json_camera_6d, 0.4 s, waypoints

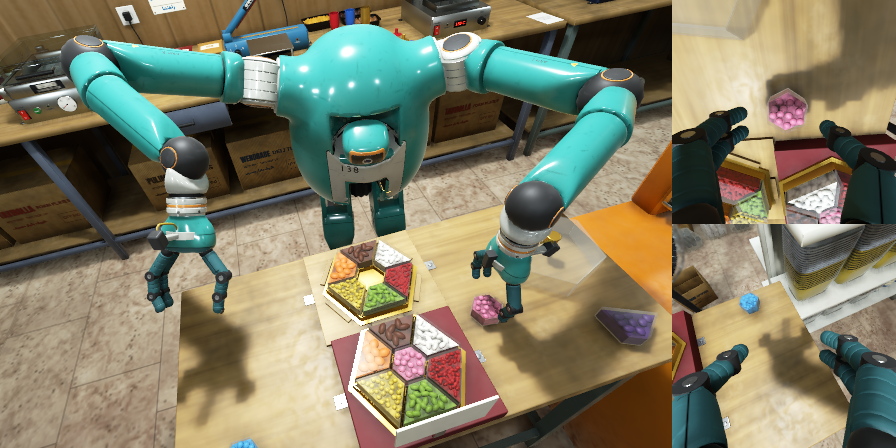R -242 130 583, -1 99 12, -99 -3 15, 80, tips 0 -49 146, 12 48 147, -12 48 147. L 301 132 673, 8 67 74, 12 73 -68, 80, tips 0 49 146, 12 -48 147, -12 -48 147. Camera 683, -9 -68 -72
{"right": {"position": [-0.242, 0.130, 0.583], "rotation": [-0.149, 0.117, -0.982, -0.989, -0.030, 0.147], "gripper": 0.080, "thumb": [0.000, -0.049, 0.146], "index": [0.012, 0.048, 0.147], "middle": [-0.012, 0.048, 0.147]}, "left": {"position": [0.301, 0.132, 0.673], "rotation": [0.989, -0.146, 0.024, 0.124, 0.725, -0.677], "gripper": 0.080, "thumb": [0.000, 0.049, 0.146], "index": [0.012, -0.048, 0.147], "middle": [-0.012, -0.048, 0.147]}}

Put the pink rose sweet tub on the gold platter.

{"right": {"position": [-0.242, 0.130, 0.583], "rotation": [-0.150, 0.116, -0.982, -0.989, -0.030, 0.147], "gripper": 0.080, "thumb": [0.000, -0.048, 0.146], "index": [0.012, 0.048, 0.147], "middle": [-0.012, 0.048, 0.147]}, "left": {"position": [0.300, 0.138, 0.677], "rotation": [0.990, -0.140, 0.018, 0.115, 0.726, -0.678], "gripper": 0.070, "thumb": [0.000, 0.043, 0.146], "index": [0.012, -0.044, 0.147], "middle": [-0.012, -0.043, 0.147]}}
